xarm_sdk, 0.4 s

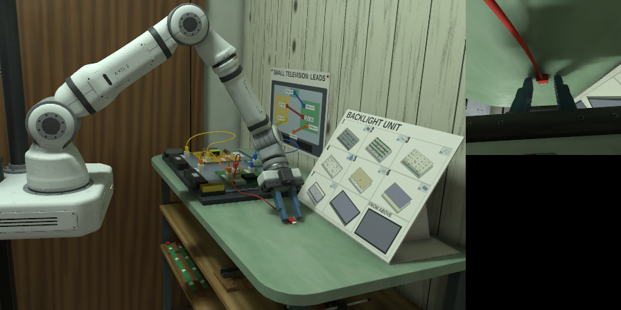R 641 -90 18, 16 -65 -75, 97 25 -1, 31. Base. Camera 330 -1092 426, 15 96 -24, 99 -15 2
arm.set_servo_cartesian([640.9, -90.3, 18.3, -179.0, 41.7, 105.2])
arm.set_gripper_position(238)
base.move(0.0, 0.0, 0.0)

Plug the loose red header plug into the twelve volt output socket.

arm.set_servo_cartesian([640.8, -90.9, 15.7, -178.8, 41.8, 105.3])
arm.set_gripper_position(0)
